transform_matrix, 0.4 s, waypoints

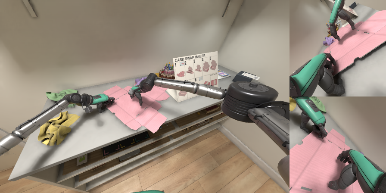R 620 -7 46, 2 0 -100, 82 57 2, 78, tips 15 1 124, 21 93 125, 4 94 125, -12 94 122, -27 95 107. L 607 179 4, 14 -14 -98, -66 72 -20, 30, tips 16 -16 107, 16 -78 107, 6 -44 74, -10 -40 66, -21 -39 60. Base. Head -6 33. Camera 150 -9 489, 75 -8 -66, -10 -99 1
right matrix: -0.574 0.819 0.020 0.620 0.819 0.574 0.000 -0.007 -0.012 0.016 -1.000 0.046; gripper: 0.078; thumb: 0.015 0.001 0.124; index: 0.021 0.093 0.125; middle: 0.004 0.094 0.125; ring: -0.012 0.094 0.122; little: -0.027 0.095 0.107
left matrix: -0.739 -0.658 0.143 0.607 -0.674 0.725 -0.145 0.179 -0.008 -0.203 -0.979 0.004; gripper: 0.030; thumb: 0.016 -0.016 0.107; index: 0.016 -0.078 0.107; middle: 0.006 -0.044 0.074; ring: -0.010 -0.040 0.066; little: -0.021 -0.039 0.060
base: 0.000 0.000 0.000
head: -0.102 0.579

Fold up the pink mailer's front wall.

right matrix: -0.573 0.819 0.006 0.620 0.819 0.573 -0.007 -0.011 -0.010 0.001 -1.000 0.015; index: 0.022 0.093 0.125
left gripper: 0.029; thumb: 0.016 -0.016 0.106
head: -0.099 0.579
